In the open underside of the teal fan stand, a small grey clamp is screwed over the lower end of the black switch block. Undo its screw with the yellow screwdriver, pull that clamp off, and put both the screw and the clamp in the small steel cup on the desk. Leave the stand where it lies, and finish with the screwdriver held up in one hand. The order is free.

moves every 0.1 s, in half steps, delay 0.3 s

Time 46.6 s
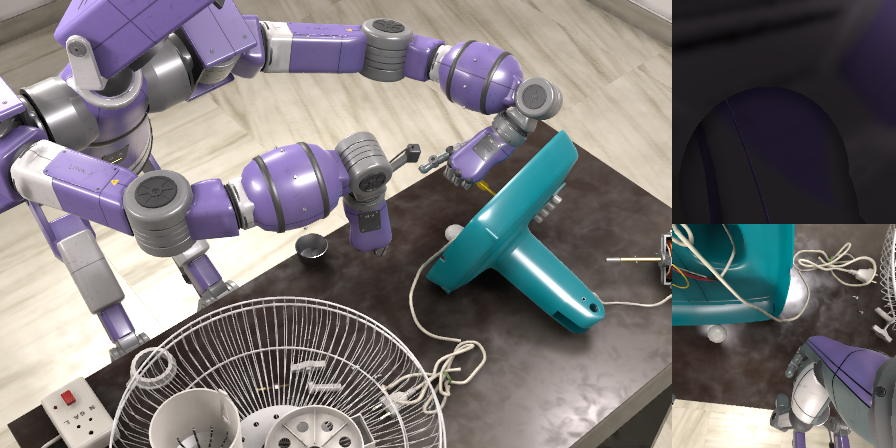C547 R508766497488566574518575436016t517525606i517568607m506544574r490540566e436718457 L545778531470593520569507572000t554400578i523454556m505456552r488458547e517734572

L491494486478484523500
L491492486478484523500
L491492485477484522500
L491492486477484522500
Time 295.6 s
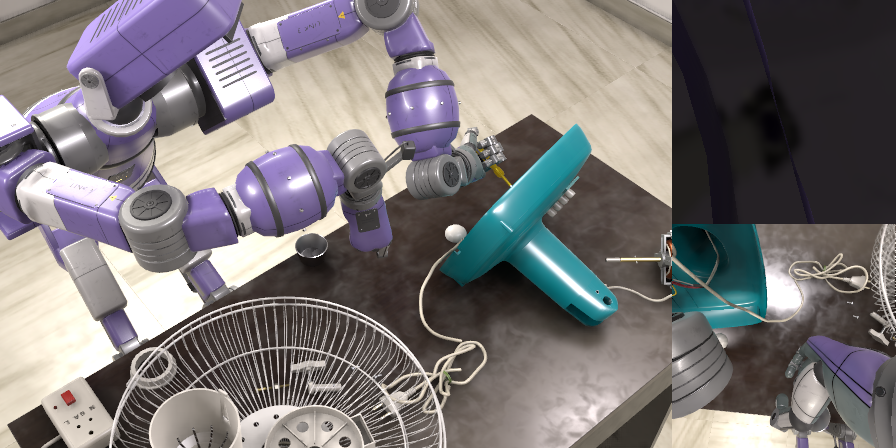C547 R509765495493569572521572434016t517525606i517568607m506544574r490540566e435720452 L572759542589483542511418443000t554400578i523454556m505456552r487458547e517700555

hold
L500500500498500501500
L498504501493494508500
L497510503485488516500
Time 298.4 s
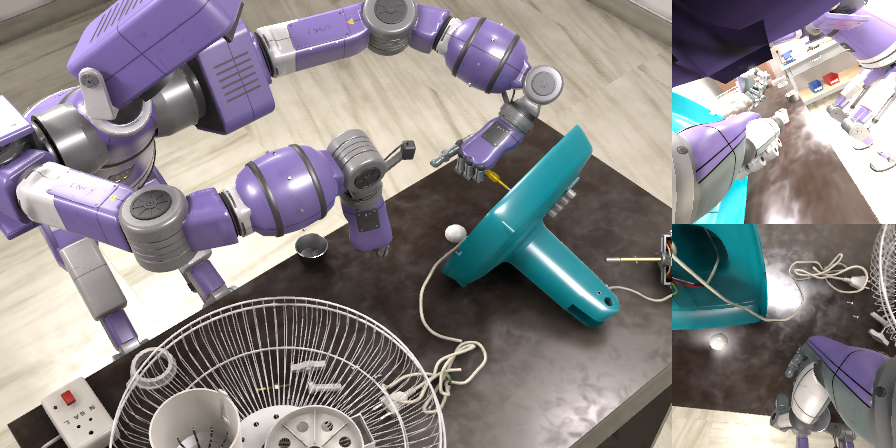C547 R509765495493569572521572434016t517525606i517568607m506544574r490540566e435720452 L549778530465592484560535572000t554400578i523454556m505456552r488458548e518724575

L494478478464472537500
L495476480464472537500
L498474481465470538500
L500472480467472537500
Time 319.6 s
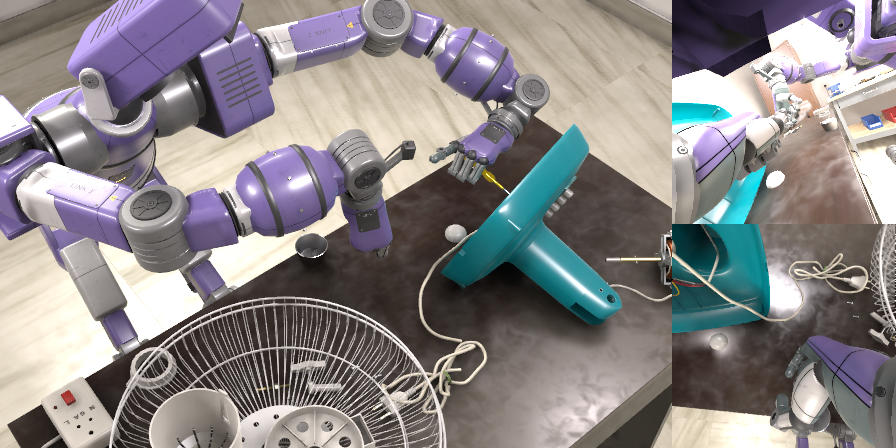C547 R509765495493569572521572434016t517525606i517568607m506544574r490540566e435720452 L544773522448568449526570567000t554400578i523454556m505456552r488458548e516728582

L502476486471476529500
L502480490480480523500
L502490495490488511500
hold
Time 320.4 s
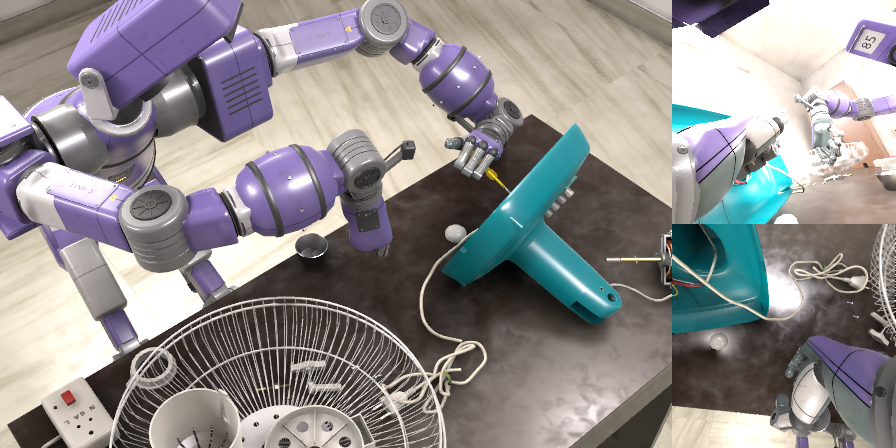C547 R509765495493569572521572434016t517525606i517568607m506544574r490540566e435720452 L544766517447538424492587549000t554400578i523454556m505456552r488458548e514732586

L497502503511506490500
L497502503509506491500
L495500504508506494500
L493498503508506494500
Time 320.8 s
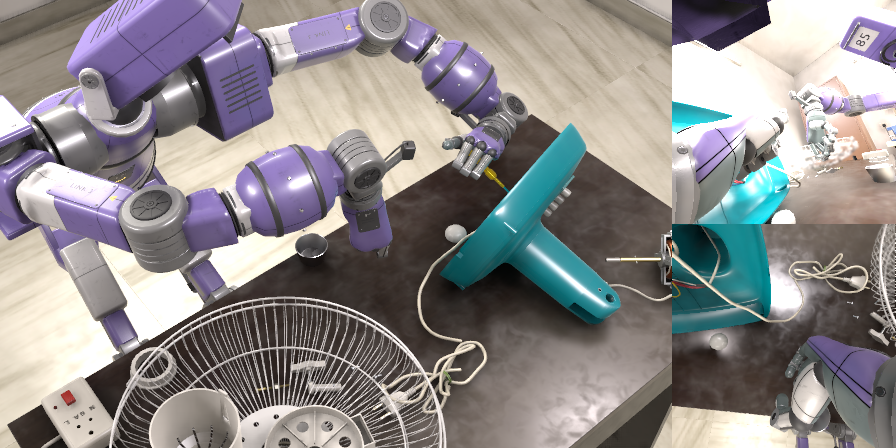C547 R509765495493569572521572434016t517525606i517568607m506544574r490540566e435720452 L543766518444546431499583556000t554400578i523454556m505456552r488458548e514731586

L494500505509508491500
L494508511518514481500
L498518519527524468500
L502530532544538449500
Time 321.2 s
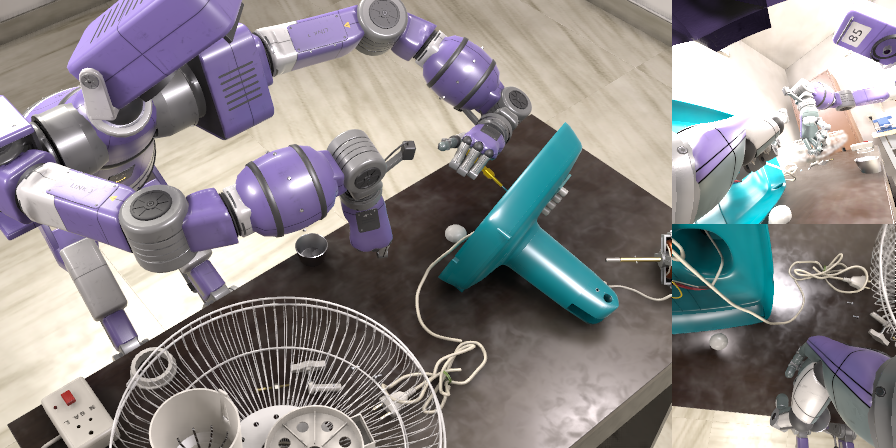C547 R509765495493569572521572434016t517525606i517568607m506544574r490540566e435720452 L542767519443553437506579561000t554400578i523454556m505456552r488458548e514730587

L507540543561548432500e505474487
L517536547568550424500e502476495
L528528546574550422500e502474495
L535510543577548424500
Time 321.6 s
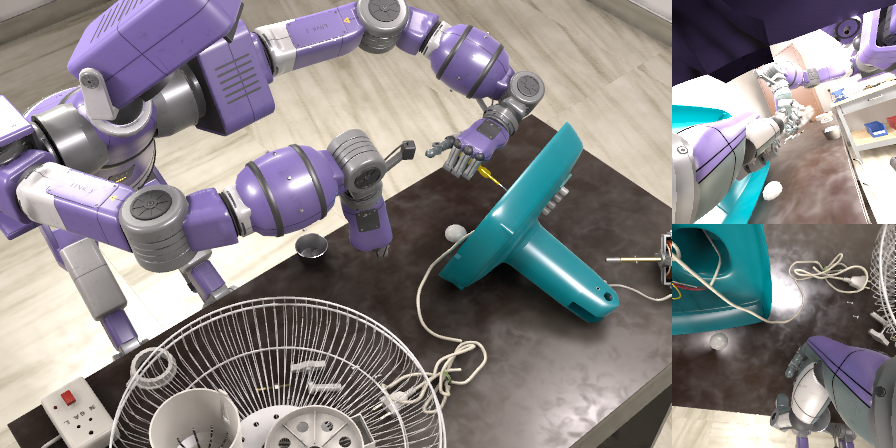C547 R509765495493569572521572434016t517525606i517568607m506544574r490540566e435720452 L543776528461590480553540575000t554400578i523454556m505456552r487458547e515726585

L540494539580548430500
L539482532583546431500
L539472526587546431500
L535464519583546433500e509460454
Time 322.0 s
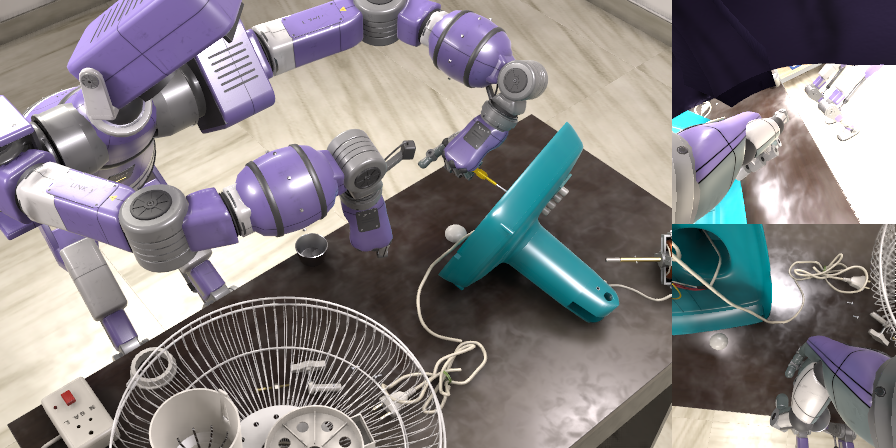C547 R509765495493569572521572434016t517525606i517568607m506544574r490540566e435720452 L553777540516591538579465551000t554400578i523454556m505456552r487458547e515720582

L532460512582546434500e508458446
L529458500581548432500e504438423
L524458491576548432500e497422398
L518462487570544437500e494436392
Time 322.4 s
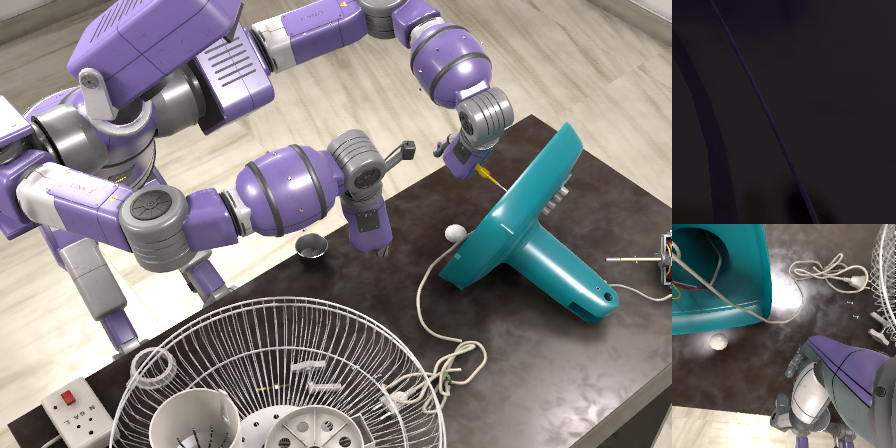C547 R509765495493569572521572434016t517525606i517568607m506544574r490540566e435720452 L563767545568535564554416489000t554400578i523454556m505456552r487458547e517711573

L512468488560538448500e497470407
L506478489543528465500
L502486490528518476500
L499492494514510487500
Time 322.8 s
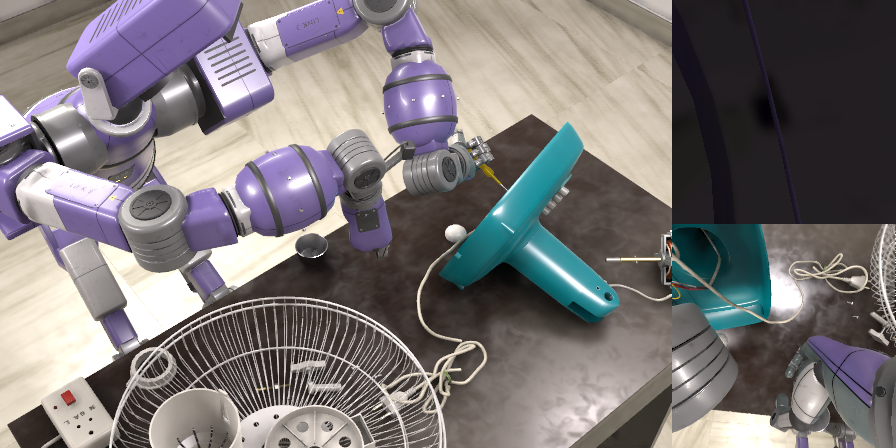C547 R509765495493569572521572434016t517525606i517568607m506544574r490540566e435720452 L567757541587474542506421439000t554400578i523454556m505456552r487458547e516699552

hold
L500500500
hold
hold
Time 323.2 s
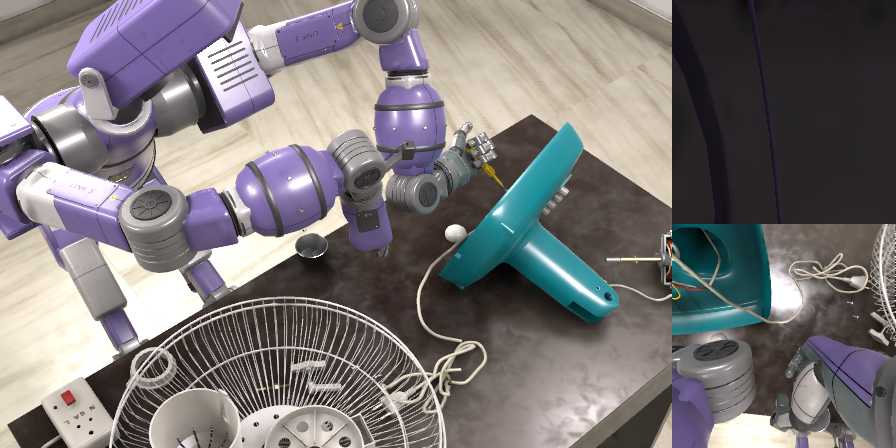C547 R509765495493569572521572434016t517525606i517568607m506544574r490540566e435720452 L567755540587463534495427432000t554400578i523454556m505456552r487458547e516699547

L501502502
hold
L502500504
L501500502
hold
L500500500502500499500
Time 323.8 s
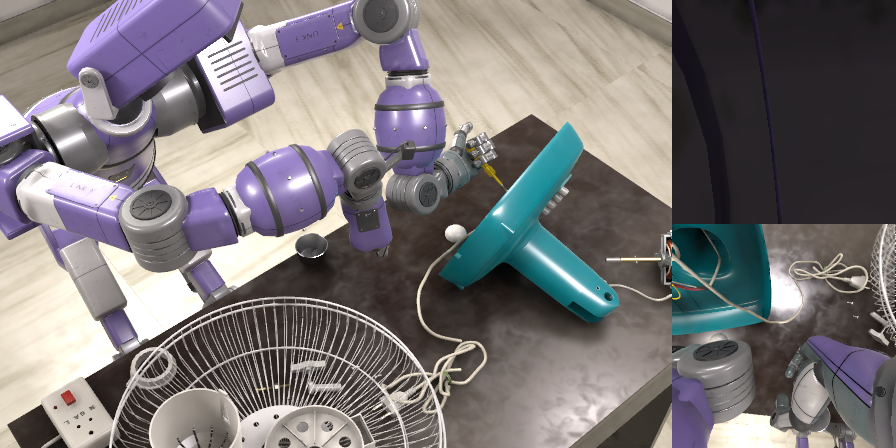C547 R509765495493569572521572434016t517525606i517568607m506544574r490540566e435720452 L568755540587464534496427432000t554400578i523454556m505456552r487458547e516699547

hold
hold
hold
hold
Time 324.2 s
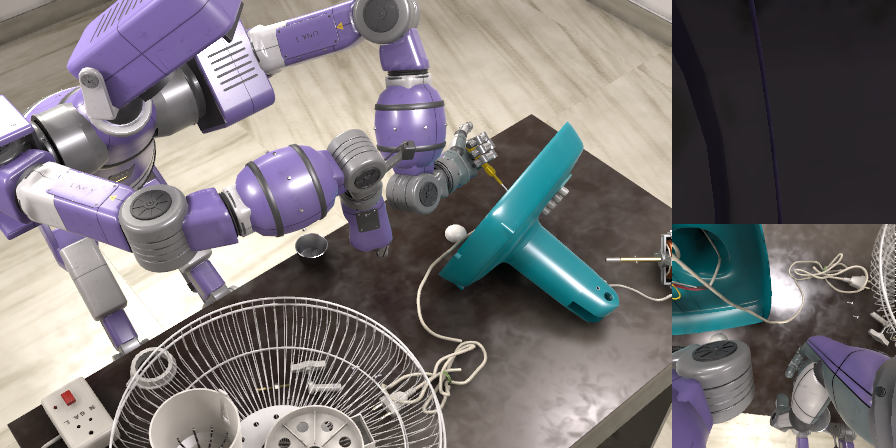C547 R509765495493569572521572434016t517525606i517568607m506544574r490540566e435720452 L568755540587463534495427432000t554400578i523454556m505456552r487458547e517699547

L501500497502500499500
hold
L502502499498500501500
L503504501495498503500
L501504502494496505500
L501504502495496504500
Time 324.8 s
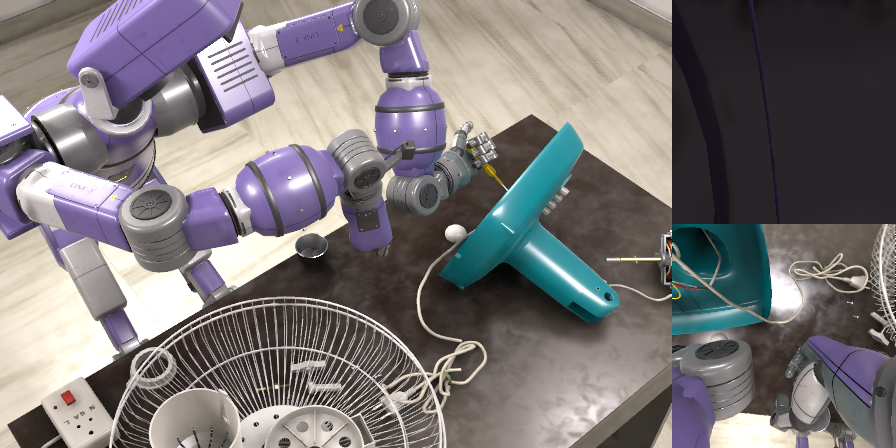C547 R509765495493569572521572434016t517525606i517568607m506544574r490540566e435720452 L568755540587463533495428431000t554400578i523454556m505456552r487458547e517699546

L502502499498500501500
L501500497503502497500
L501498497
hold
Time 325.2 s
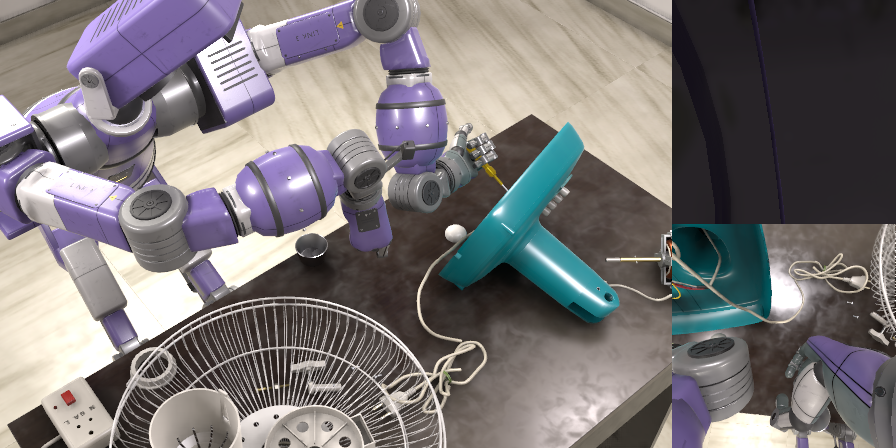C547 R509765495493569572521572434016t517525606i517568607m506544574r490540566e435720452 L568756540587466536498425434000t554400578i523454556m505456552r487458547e517699548

hold
L500500500
hold
L499498498504500498500
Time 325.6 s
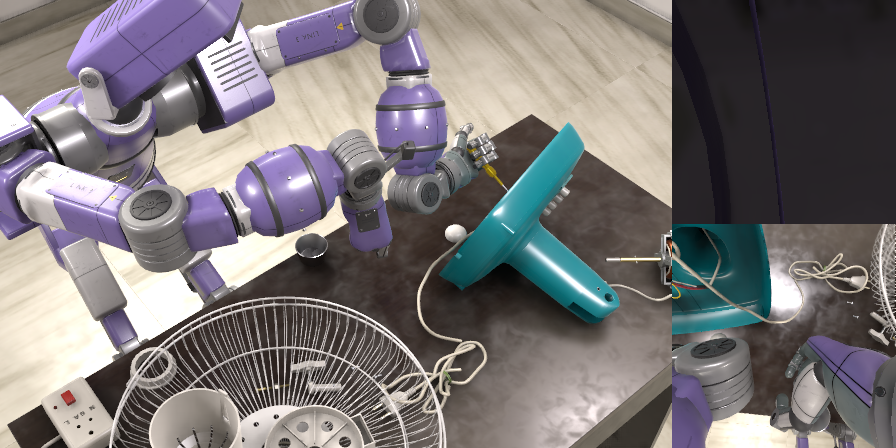C547 R509765495493569572521572434016t517525606i517568607m506544574r490540566e435720452 L568756540587464535497426433000t554400578i523454556m505456552r487458547e517699547

L500496496506502495500
L500494496508504494500
L501496497506504495500
L500500500500500500500
L501504502494496505500
L501506502490494507500
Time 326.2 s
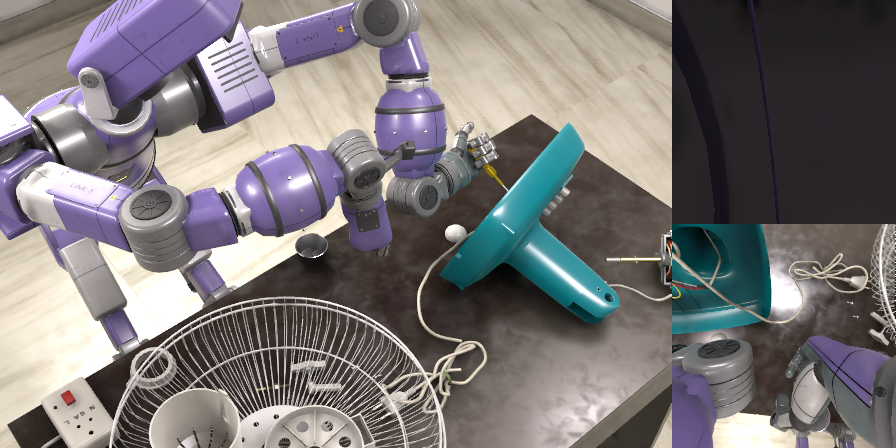C547 R509765495493569572521572434016t517525606i517568607m506544574r490540566e435720452 L568755539586460531493429430000t554400578i523454556m505456552r487458547e517700545

L501506502492496506500
L500502500496498502500
L500498500502500499500
L501498497
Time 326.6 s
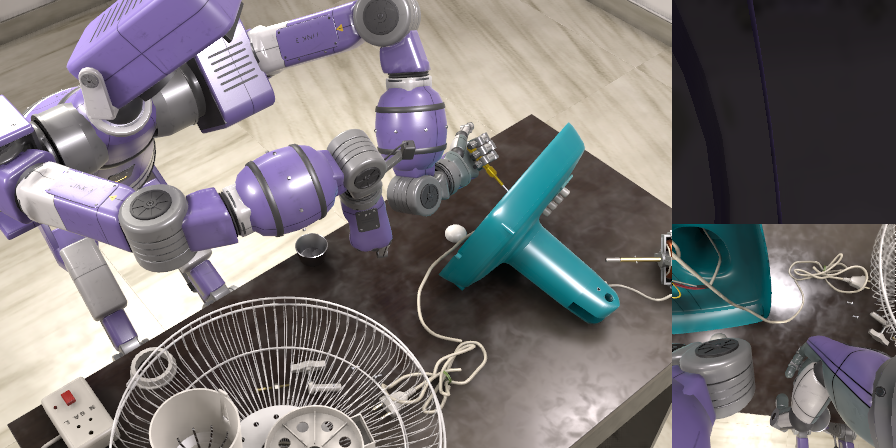C547 R509765495493569572521572434016t517525606i517568607m506544574r490540566e435720452 L568756540587464535497426433000t554400578i523454556m505456552r487458547e517699547

hold
L500500500
hold
hold
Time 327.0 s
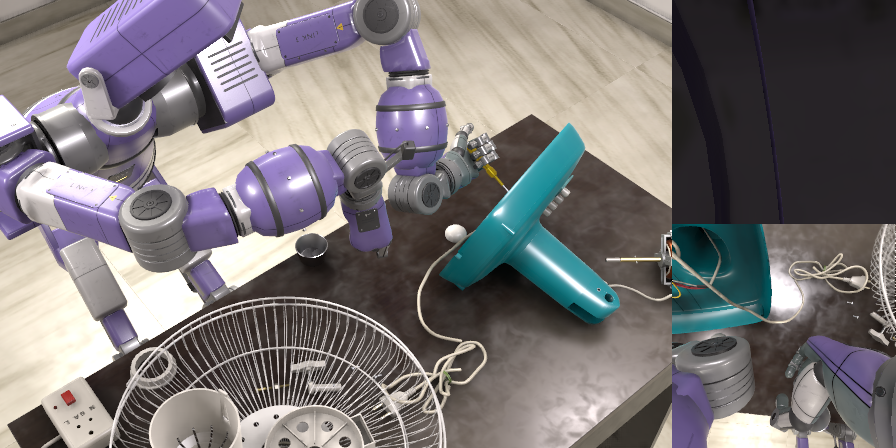C547 R509765495493569572521572434016t517525606i517568607m506544574r490540566e435720452 L568756540587464535497426432000t554400578i523454556m505456552r487458547e517699546

L501502502496498502500
L500506504492496506500
L500506504490496507500
L502504504492496506500
L503502501496498502500
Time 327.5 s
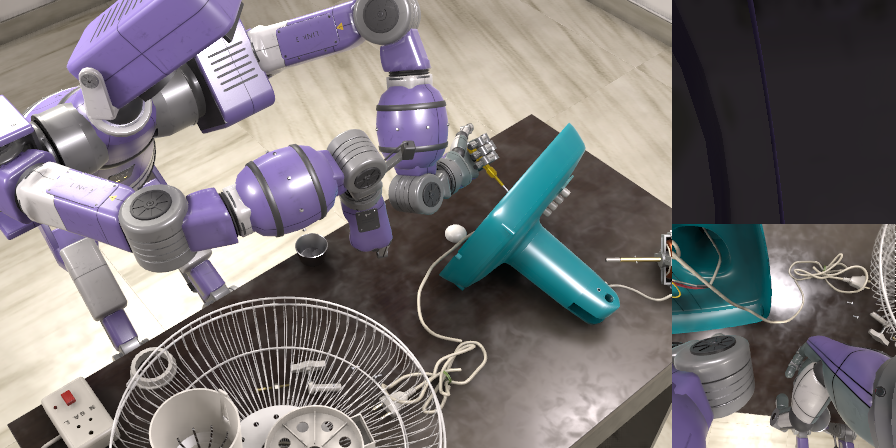C547 R509765495493569572521572434016t517525606i517568607m506544574r490540566e435720452 L568756540587467537499425434000t554400578i523454556m505456552r487458547e517699548

L502500499502500499500
L500500500500500500500
hold
hold
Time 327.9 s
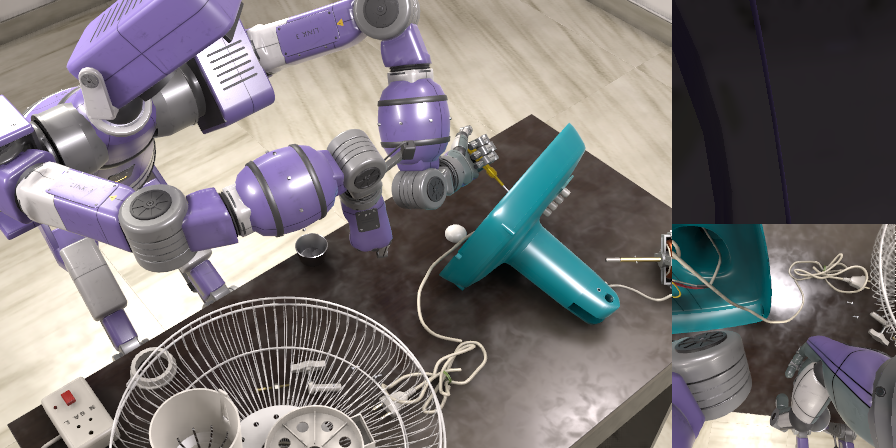C547 R509765495493569572521572434016t517525606i517568607m506544574r490540566e435720452 L568757540587470539502423436000t554400578i523454556m505456552r487458547e517699549

L502498499502500499500
hold
L502500499502502499500
hold
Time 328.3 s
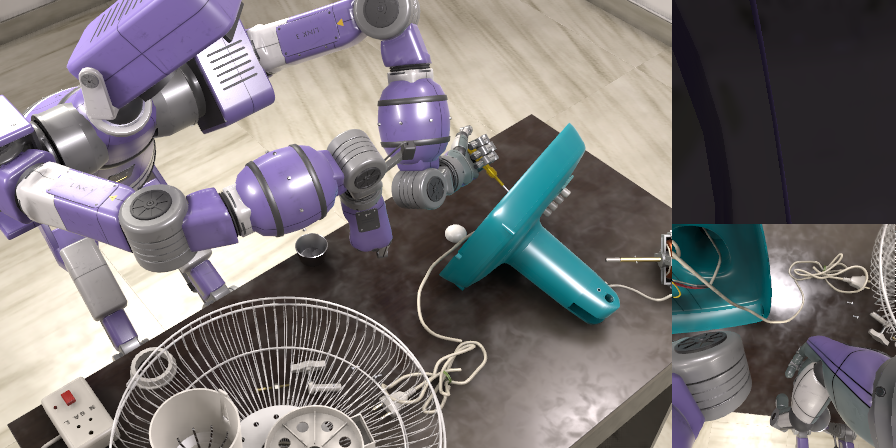C547 R509765495493569572521572434016t517525606i517568607m506544574r490540566e435720452 L569757541587470539502423436000t554400578i523454556m505456552r487458547e517699549

hold
L501502502495496503500
L501504502493496503500
L500500500500500500500
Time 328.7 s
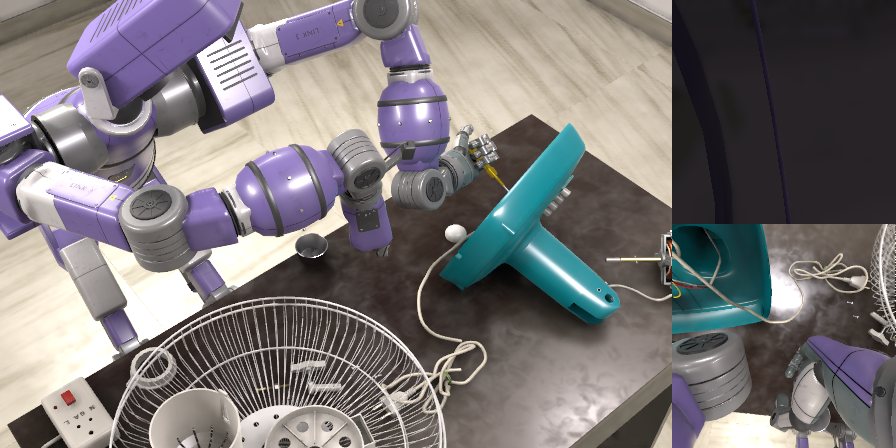C547 R509765495493569572521572434016t517525606i517568607m506544574r490540566e435720452 L569757540587470538501423436000t554400578i523454556m505456552r487458547e517699549

L500494496508504494500
L502492495511504490500
L501494497509504491500
L502500499504500498500
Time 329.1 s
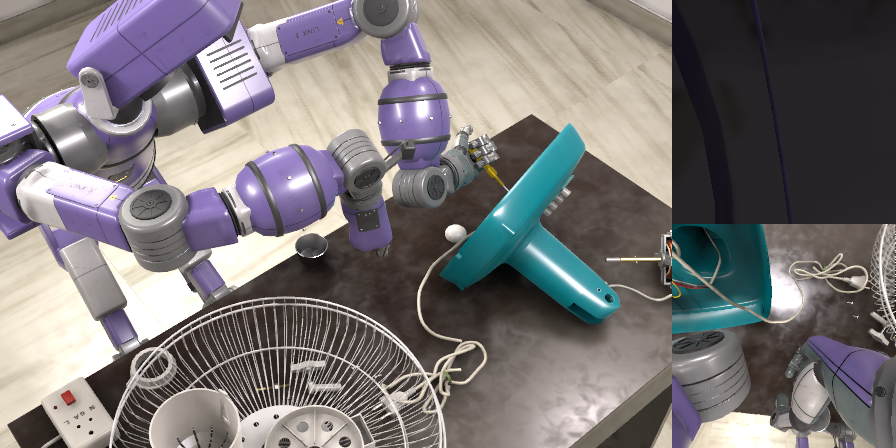C547 R509765495493569572521572434016t517525606i517568607m506544574r490540566e435720452 L569757540587469538501423436000t554400578i523454556m505456552r487458547e517699549

L501504502495496504500
L502504504492496506500
L501502502
L501502502498498501500
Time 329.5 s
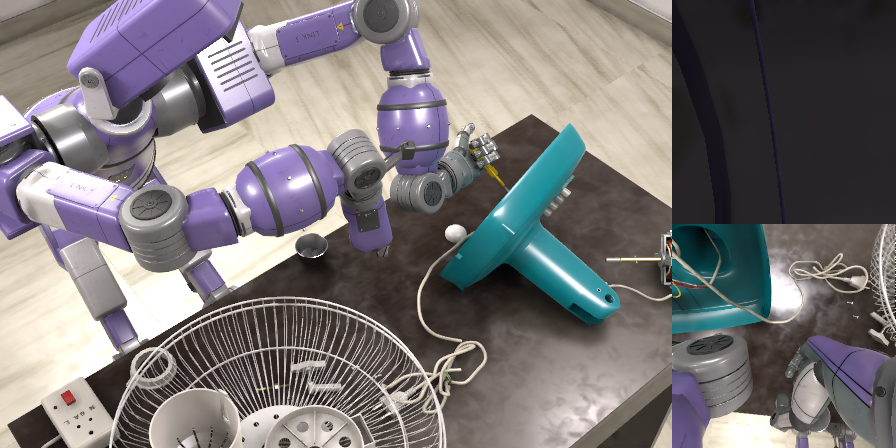C547 R509765495493569572521572434016t517525606i517568607m506544574r490540566e435720452 L569756540587468537500424435000t554400578i523454556m505456552r487458547e517699548

hold
hold
hold
L501496497505502496500
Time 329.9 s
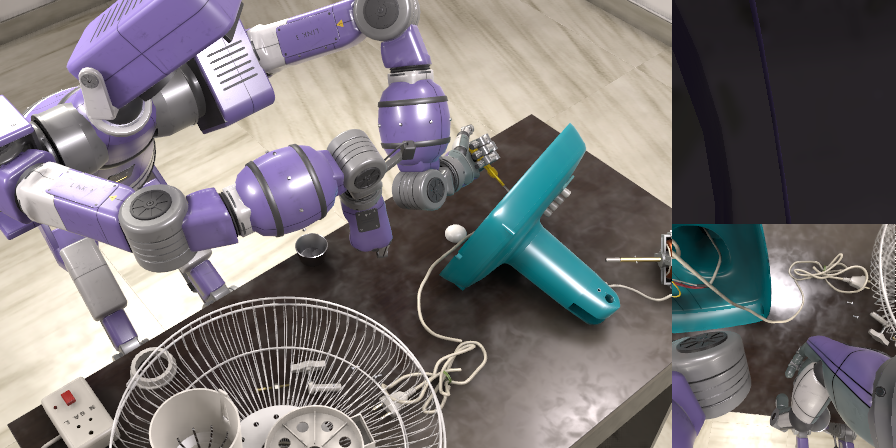C547 R509765495493569572521572434016t517525606i517568607m506544574r490540566e435720452 L569757541587469538501423436000t554400578i523454556m505456552r487458547e517699549

L499492494511506490500
L499490494515506489500
L500492496513506490500
L502498499505502496500
L501504502495498504500
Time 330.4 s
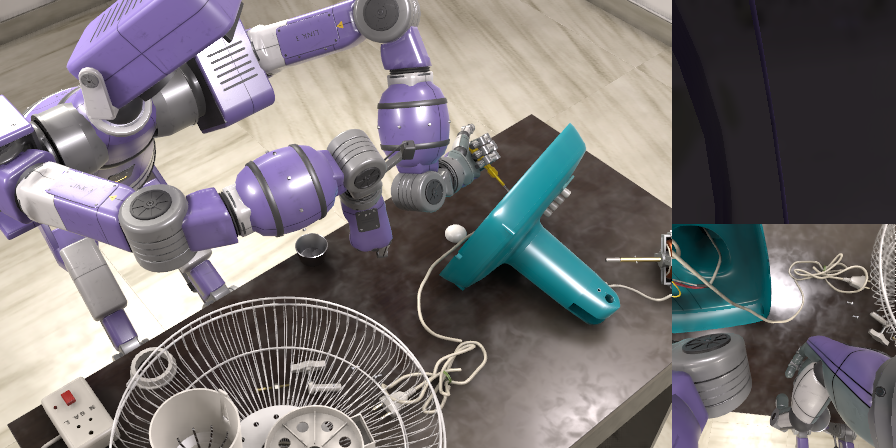C547 R509765495493569572521572434016t517525606i517568607m506544574r490540566e435720452 L569755539587463533495427431000t554400578i523454556m505456552r487458547e517699546

L502506504491494509500
L502504504490494507500
L501502502496498502500
L501498497502502499500
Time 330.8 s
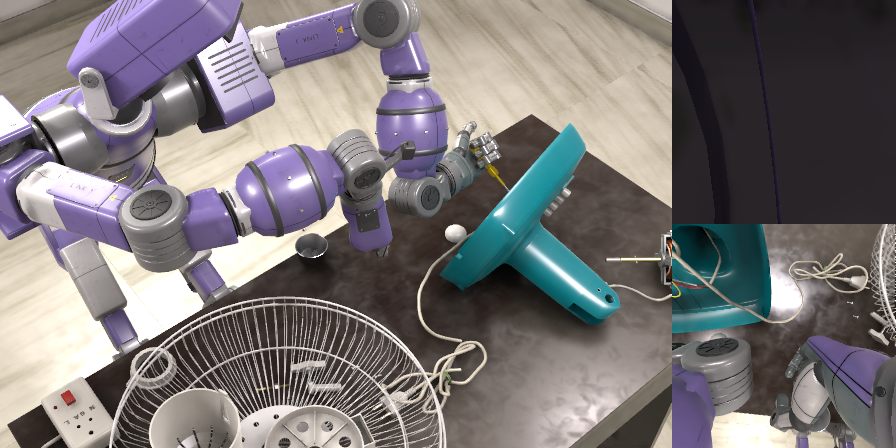C547 R509765495493569572521572434016t517525606i517568607m506544574r490540566e435720452 L569755540587464534496427432000t554400578i523454556m505456552r487458547e517699546

L501498497504502498500
hold
hold
L501502502495496504500
